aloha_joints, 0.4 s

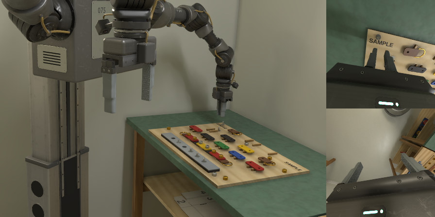R joints -37 137 35 107 -67 30 142, 485 -407 425, 0 0 -100, 0 100 0, 110. L joints 50 91 -106 69 -35 19 -48, 188 777 77, 0 -1 -100, 82 -57 1, 21. Torso joints 925. Base. Camera 941 -1050 627, -49 83 -27, 85 52 5
[0.868, 1.591, -1.859, 1.204, -0.612, 0.326, -0.832, 0.19, -0.654, 2.389, 0.616, 1.862, -1.164, 0.526, 2.478, 1.00, 0.925, 0.000, 0.000, 0.000]

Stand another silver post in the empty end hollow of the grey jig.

[0.777, 1.472, -1.902, 0.983, -0.498, 0.456, -0.808, 0.19, -0.652, 2.387, 0.615, 1.865, -1.165, 0.525, 2.477, 1.00, 0.925, 0.000, 0.000, 0.000]
